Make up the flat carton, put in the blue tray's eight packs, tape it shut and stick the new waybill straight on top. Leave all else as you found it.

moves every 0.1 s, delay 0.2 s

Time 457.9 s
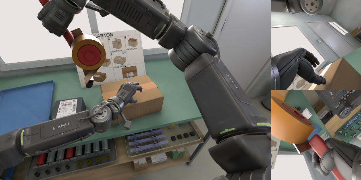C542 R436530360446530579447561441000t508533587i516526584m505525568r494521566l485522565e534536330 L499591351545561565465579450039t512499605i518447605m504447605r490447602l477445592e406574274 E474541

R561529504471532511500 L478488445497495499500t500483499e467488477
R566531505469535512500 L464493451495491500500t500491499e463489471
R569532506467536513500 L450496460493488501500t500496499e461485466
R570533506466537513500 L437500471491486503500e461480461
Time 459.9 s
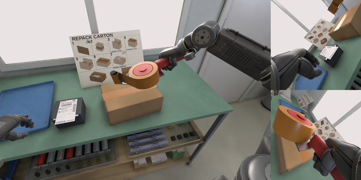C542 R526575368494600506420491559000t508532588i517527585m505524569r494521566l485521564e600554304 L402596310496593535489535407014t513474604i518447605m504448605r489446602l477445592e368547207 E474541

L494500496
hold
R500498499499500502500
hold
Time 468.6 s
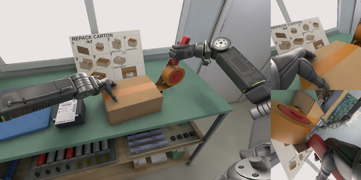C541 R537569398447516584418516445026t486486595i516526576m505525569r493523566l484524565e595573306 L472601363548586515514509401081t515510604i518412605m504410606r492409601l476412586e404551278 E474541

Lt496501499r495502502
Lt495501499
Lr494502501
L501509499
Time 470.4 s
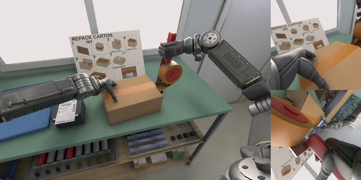C541 R524564395450520584420525446026t486487595i516525574m505525568r493523567l485525565e593571308 L472601363548586516514510402081t513510602i518412605m504410606r490409602l476412586e404551278 E474541

Lt497496501
Lr494505502
R495498498 Lt498496501
R489496496 Lt497496500
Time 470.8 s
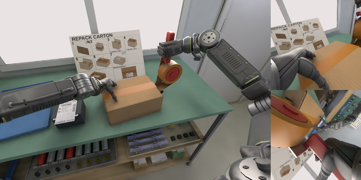C541 R523564395450520584420526446026t486487595i516525574m505525568r493523566l484525565e593570308 L472601363548586516514510401081t514510602i518412605m504410606r490409601l476412586e404551278 E474541

R483494493
R479492492e498497503 Lr494506502
R481493493 Lt498496501
Lt496496501
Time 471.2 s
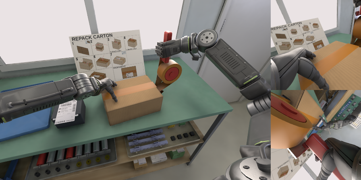C541 R520563393450520584420525446025t486487595i516525574m505525568r493523566l485525565e592571309 L472601363548586516514511401081t514510602i518412605m504410606r490409602l476412586e404551278 E474541

Lt498496501
R497498499 Lt496496501r493507503
Lt498496501
R498499499 Lt496496501
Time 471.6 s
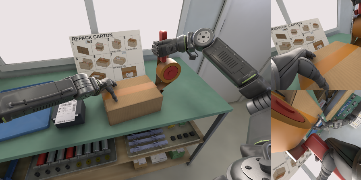C541 R517561392450520584420526446025t485487595i516525574m505525568r493523566l484525565e592570310 L472601363548586516514511402081t514510602i518412605m504410606r490409602l476412586e404551278 E474541

R497499499 Lt498497501
R492497497 Lt496496501
R486495495 Lt497496501r494507502
R481493493 Lt500497501
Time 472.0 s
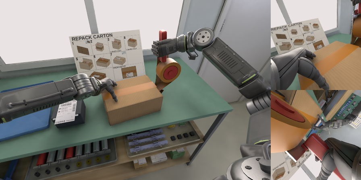C541 R516561392450520584420525446025t486487595i516525574m505525568r493523566l484525565e592570310 L472601363548586516514511402081t514510602i518412605m504410606r490409602l476412586e404551278 E474541

R479493493498501501500 Lt498496501
R483494494 Lr494508501
Lt496496500
Lt497496501
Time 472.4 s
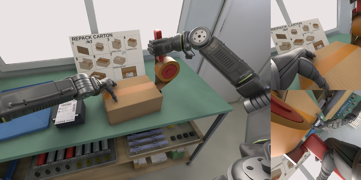C541 R511559390450520584420526446025t485487595i516525574m505525568r493523566l484525565e591570311 L472601363548586516514511402081t514510602i518412605m504410606r490409602l476412586e404551278 E474541

Lt496496501
Lt498496501
Lt496496501r494508503
R497495499 Lt500496501
R496488498 Lt498496501
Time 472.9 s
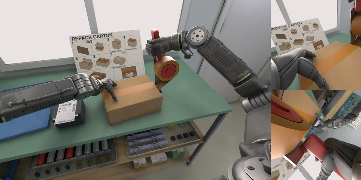C541 R510559390450520584420526446025t485487595i516525574m505525568r493523566l484525566e590569312 L472601363548586516514511401081t514511602i518412605m504410606r489410601l476412586e404551278 E474541

R495482498499501501500
R494479498 Lt496496501
R493477498
R493477498498501501500 Lt496496500
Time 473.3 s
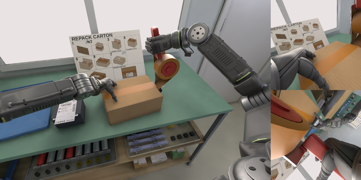C541 R509556389450520584420527446025t485487595i516525574m505526568r493523566l484525566e589569312 L472601363548586516514511402081t514510602i518412605m504410606r490409602l476412586e404551278 E474541

R494479498498501500500 Lt497496500
R495482499499501499500 Lt500496501
R495485499501501498500 Lt496496501r494509502
R493486498502501495500t500502501
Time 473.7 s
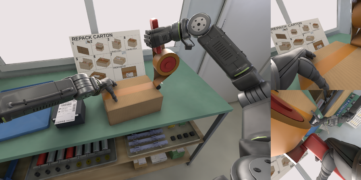C541 R508548389450522584421528446025t486487595i516525574m505526567r493523566l484525565e586567316 L472601363548586516514511402081t514510602i518412605m504410606r490409602l476412586e404551278 E474541

R494488497502501493500t500505502
R495491498t500507503 Lt497496501
Rt500508502 Lt496496501
R498498499500500498500t500506502
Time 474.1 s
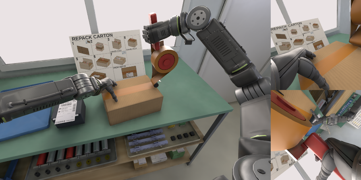C541 R506545388452522585421532447023t486490596i516525574m505526567r493523566l484525565e585565317 L472601363548586516514511402081t514510602i518412605m504410606r490410602l476412586e404551278 E474541

Lt500496501
Lt496496500r493509503
Lt497496500
Lt500496501
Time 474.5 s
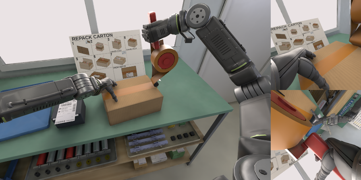C541 R506544388452522585422533447018t486494598i516525574m505526567r493523566l484525565e584564318 L472601363548586516513511401081t514511602i518412605m504410606r490409602l476412586e405551278 E474541

R500500501500500498500 Lt497496501
R500501502 Lt496496501r494510502
hold
R499500501 Lt497496501
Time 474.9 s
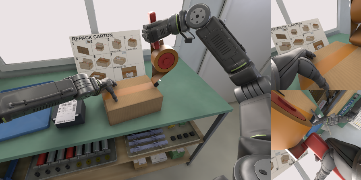C541 R506544388452522585422534447018t486495598i516525574m505526567r493523566l484525565e584564318 L472601363548586516513511402081t514510602i518412605m504410606r490409602l476412586e404551278 E474541

Lt496496501
Lt497496501
Lt496496501
Lt498496501
R504496501499500501500
R510492503499499504500 Lt500496501r494510503
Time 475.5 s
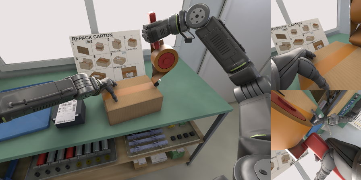C541 R506545389452522585422534447018t486495598i516525574m505526567r493523566l484525565e584564318 L472601363548586516513511402081t514511602i518412605m504410606r490410602l476412586e405551278 E474541

R515488506498499506500 Lt496496500
R517486507498498507500
R518486508498499507500
R517486507498499507500e504497497 Lt497496501
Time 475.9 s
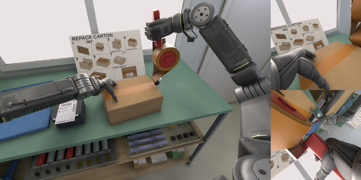C541 R509542390450520584421530446018t486495598i516525574m505526567r493523566l484525565e585565317 L472601363548586516513511402081t514510602i518412605m504410606r490409602l476412586e405551278 E474541

R517486507498499507500 Lt500496501
R518486507498499508500 Lt496496501r494511503
R518486508498498508500
R518487508498498508500
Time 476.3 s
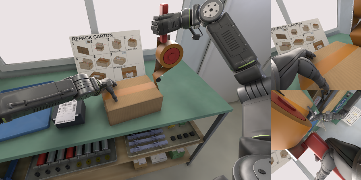C541 R515538392447517583420522445018t486495598i516525574m505526567r493523566l484525565e586564317 L472601363548586517514511402081t515510602i518412605m504410606r490410602l476412586e404551278 E474541

R518486508498498507500 Lt498496501
R517486507498499507500 Lt496496501
R516487507498499507500 Lt497496501
R514490506499499506500 Lr494511502
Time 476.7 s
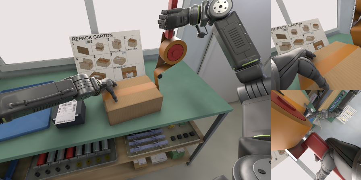C541 R521534395444513582419513443018t486495598i516525574m505526567r493523566l484525565e585564317 L472601363548586517514511402081t514510602i518412605m504410606r490410602l476412586e404551278 E474541

R508495504 Lt500496501
R501502501500500500500 Lt496496501
R497505499 Lt497496501
R495505497500500498500 Lt496495501
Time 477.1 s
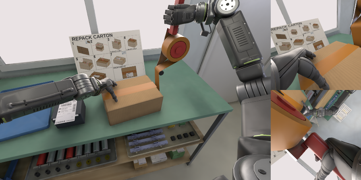C541 R525531396442510581419507442018t486495598i516525574m505526567r493523566l484525565e585564317 L472601363548586516514511402081t514511602i518412605m504410606r490410602l476412586e404551278 E474541

R491502496500500497500 Lt498496501
R485500494501500497500 Lt500496501
R479499492501500496500 Lt497496501
R474499490501500496500 Lt498496501
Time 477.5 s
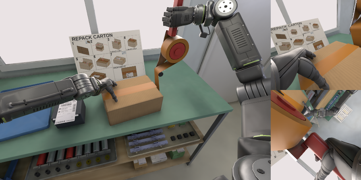C541 R523533396443511581419509442018t486495598i516525574m505526567r493523566l485525565e585565317 L472601363548586516513511402081t514511602i518412605m504410606r489410602l476412586e404551278 E474541

R472498488501500496500
R471498488501500496500e496497503 Lt496495501
R471498488501500496500e496497503
R471498489501500495500e494497504
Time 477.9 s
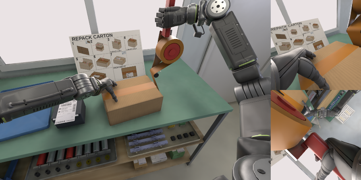C541 R516533393443511582419512442018t486495598i516525574m505526567r493523566l484525565e584565318 L472601363548586516513511402081t514511602i518412605m504410606r490410602l476412586e404551278 E474541

R471498489501500495500e492496506
R471498489501499495500 Lt498496501
R471499488501499495500
R471499488 Lt500496501r493511503
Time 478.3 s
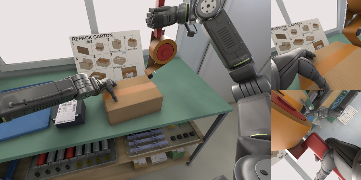C541 R507532390444512582420517443018t486495598i516525574m505526567r493523566l484525565e582564319 L472601363548586516513511402081t514511602i518412605m504410606r490410602l476412586e404551278 E474541

R471499488501500496500 Lt497496501
R472498489501500496500 Lt496496501
R478494491501500496500
R487489495500500496500
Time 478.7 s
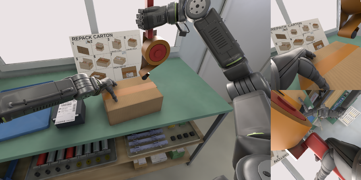C541 R498532386444513582421520443018t486495598i516525574m505526567r493523566l484525565e579564321 L472601363548586516513511402081t514511602i518412605m504410606r489410602l476412586e405551278 E474541

R494489497 Lt498496501r494511503
R498492499 Lt496495500
hold
Lt497496501
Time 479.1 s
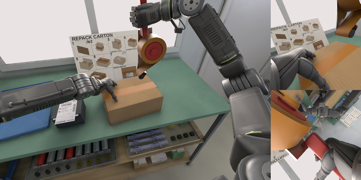C541 R494529385445514582421523443018t486495598i516525574m505526567r493523566l484525565e576562323 L472601363548586516513511401081t514511603i518412605m504410606r489410602l476412586e405551278 E474541

Lt496496501
Lt497496501
L499504499t498495502i500505501m500504500r498509501l500503502
L499491499t498491503i500510501m500510500r499511500l501507504
L501479498499500499500t498489502i500511500m500511500r500512500l501509504
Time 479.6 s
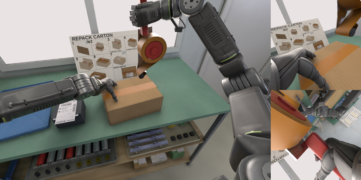C541 R494529385445515582421523443018t486495598i516525574m505526567r493523566l484525565e576561323 L472601363548586516514511402081t514510602i518412605m504410606r489410602l476412586e405551278 E474541

L504471496502501500500m500511500r500513500l501509504
L508469494507504502500t500492500i500507499m500511500r500511500l500508503
L513477491512506504500t500490500i500511500m500512500r500512500l500510502
L517486491517508505500t500489500i500512500m500512500r500512500l500514501
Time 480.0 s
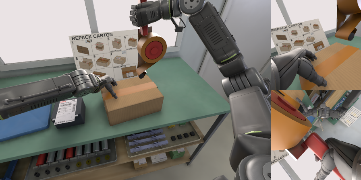C542 R494529384445515582421523443018t486495598i516525574m505526567r493523566l484525565e576561322 L473596362548586516514510401065t512500605i518424606m504422606r489421602l477421590e405548276 E474541

R499499498500500499500 L520492491519510506500t500490500i500512500m500512500r500512500e497511499
L522494491521511506500t500490500i500512500m500513500r500512500l500509499e498517500
L522493490521511506500t500490500i500511500m500511500r500511500l500510500e499519501
L523493489521511506500t500490500i500506500m500506500r500505500l500504500
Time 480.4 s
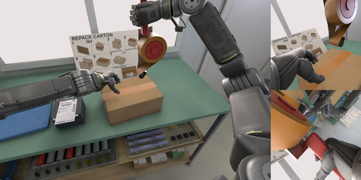C542 R494529384445515582421523443018t486495598i516525574m505526567r493523566l484525565e576561322 L477591361545585525505526404040t512489605i518437605m504436606r489436602l477436592e403549276 E474541

L522493490521510506500t501495499i500503499m500502499r500504500l500505500
L522495491522510506500t502481494i500511496m500507497
L521498491522510506500t500497500i500501500m500501500
L521501490522510506500t500494499i500502500m500501500
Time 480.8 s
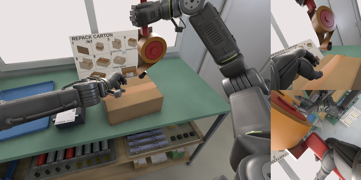C542 R494529384445514582421523443018t486495598i516525574m505526567r493523566l484525565e576561322 L484588359543581539492547412020t512479605i518447605m504446606r489445602l477443592e403555276 E474541

L521502490521511506500t501486495i499506498m500504499
L521504490521511506500t500503501i500498501m500499501e507532498
L521505491521510507500t499506502i500496501m500498501e509534497
L519511492519509506500e510537495
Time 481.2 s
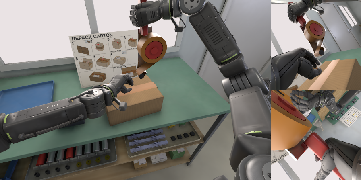C542 R494529384445514582421523443018t486495598i516525574m505526567r493523566l484525565e576561322 L491588357543573553479565427005t513468602i517452604m504449605r489447602l477445592e404565275 E474541

L515521493515507505500e512544492
L509530495511505503500e512544490
L505532496
L502528497
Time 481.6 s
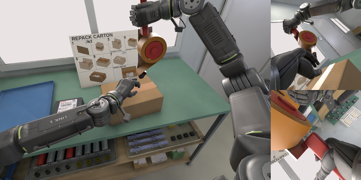C542 R494529384445514582421523443018t486495598i516525574m505526567r493523566l484525565e576561322 L497591355544564563467576445014t512474604i518448605m504447605r489447602l477445592e406576274 E474541

L501520498
L500512498
L500508499
Lt501507502
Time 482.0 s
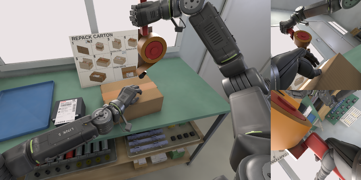C542 R494529384445514582421523443018t486495598i516525574m505526567r493523566l484525565e576561322 L499600354545561565465579450011t512471603i518448605m504447606r489447602l477445592e409586271 E474541

Lt501510503
Lt501513504
R500499499 Lt501515504
L500503500t501517504
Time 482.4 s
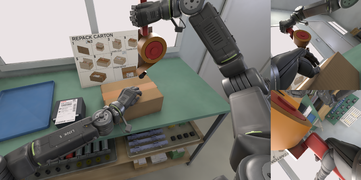C542 R494529385445514582421523443018t486495598i516525574m505526567r493523566l484525565e576561323 L499601354545561565465579450005t512465602i518448605m504447606r489447602l477445592e410588271 E474541

Lt501519504
Lt501520504
Lt501522504
R500499499 Lt501524504
R501503501495503501500 Lt501525504
R503508504488507503500 Lt501527503
R505513506483510506500 Lt501528503
R505515507480512507500 Lt501529503
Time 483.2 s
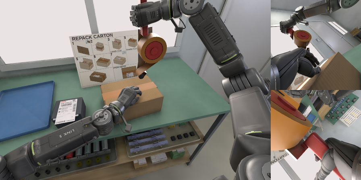C541 R494530385445515582420521443018t486495598i516525574m505526567r493523566l484525565e576561323 L499601355545561565465579450007t513467603i518448605m504447606r489447602l477445592e410588271 E474541

R505517507481511506500 Lt501530503
R504517506483510505500 Lt501531503
R499516503487507503500 Lt501533502
R493514498 Lt502534502
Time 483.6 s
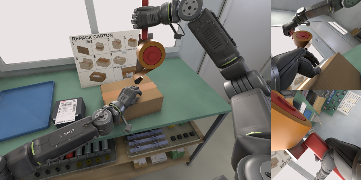C541 R496536388455530584412502452018t486495598i516525574m505526567r493523566l484525565e578563322 L498600355545561565465579450008t513468603i518448605m504447606r489447602l477445592e409588271 E474541

R486509494497502499500 Lt502535502
R480506491499501497500 L500506499t502536502
R476505490500500496500e491498505 Lt502538502r500496500
R474505489501500496500 Lm499497500r500494501
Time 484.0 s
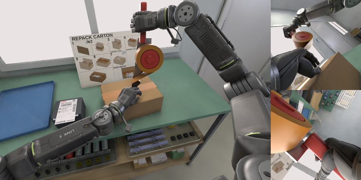C541 R494539388457534584411498455018t485494598i516525574m505526567r493523566l484525565e578564322 L498601355545561565465579450005t513466602i518448605m504449605r489451602l477445592e409588271 E474541

R474505489501501496500 Lt503541502r500492501
R473505488502501497500t502504502 Lm499496500r500490502
R472506488501501498500t501504502 Lt503542502m499495501r500488502
R472507488502501499500 Lt504543502m499494501r500487502
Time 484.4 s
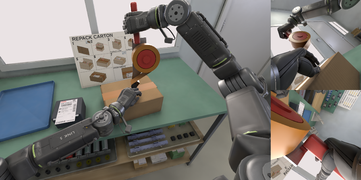C541 R487539385459536583411504454020t484492597i516525574m504525568r493523566l483525565e574562324 L498601354545560566466580450003t513465602i518448605m504450604r490454600l477445592e410589270 E474541

R472508488501502500500 Lr500486502
R473509488501503500500 Lm498494501r500485502
R473509489501503501500 Lt505544502r500483502
R473510489501503501500 Lm498494502r500482502
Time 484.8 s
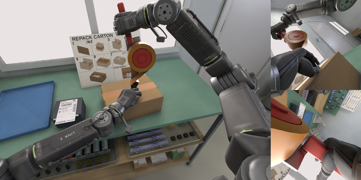C541 R479539382459537584412511453023t484489596i516525574m504525568r493523566l483525566e569561327 L498601354546560566467580450003t513464602i518448605m504449604r490454600l477445592e410590270 E474541

R473510489501503502500 Lt506544502r500480502
R474510489501503502500 Lr499479502
R474509489501504503500 Lt507544502r499480502
R474509489500504503500 Lt507544502m499497500r499480502
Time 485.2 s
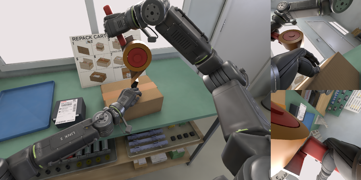C541 R472540380461538584414516452022t484490596i516525574m504525569r493523567l483526567e563559329 L498601354546560566467580450004t513464602i518448605m503446606r491451601l477445592e410590270 E474541

R473509489500504504500 Lt507544502r499481501
R473509489500505505500 Lt508544502m500498500
R473509490500505507500 Lr499487500
R473509490500506508500 Lr499490500
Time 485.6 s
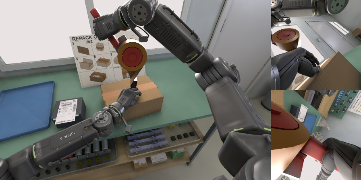C541 R464541376462539584416524451022t484490596i516525574m504525569r493524568l484527568e557557331 L498601355546560566467580450004t514464602i518448605m503447605r489442603l477445592e410590270 E474541

R473510491501506509500 Lr500491500
R472510491501507509500 Lm500499500r500493500
R472511492502507510500 Lr500495500
R472511492502507511500 Lm500501500r500497499
